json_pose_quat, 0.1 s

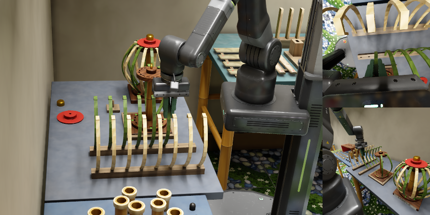R 378 293 931, 1 -5 -100, 98 18 0, 10. Base. Camera 410 1807 1742, 0 -89 -46, -100 -2 5
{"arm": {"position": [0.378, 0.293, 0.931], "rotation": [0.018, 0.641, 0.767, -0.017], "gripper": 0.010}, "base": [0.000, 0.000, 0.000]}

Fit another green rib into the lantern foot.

{"arm": {"position": [0.378, 0.292, 0.944], "rotation": [0.019, 0.641, 0.767, -0.019], "gripper": 0.000}}
